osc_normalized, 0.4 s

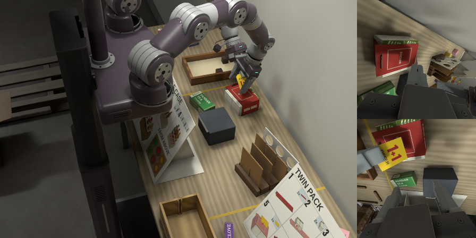R 456 36 178, -28 14 -95, 13 -97 -19, 70. L 517 118 143, 11 -70 -70, 13 -69 71, 0. Base. Camera -158 -1161 1316, 21 67 -71, 95 -30 0

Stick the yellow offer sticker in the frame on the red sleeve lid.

[0.117, 0.041, -0.070, 0.081, -0.163, 0.740, -0.49, 0.006, 0.008, -0.065, -0.001, -0.020, -0.014, 0.90, 0.000, 0.000, 0.000]
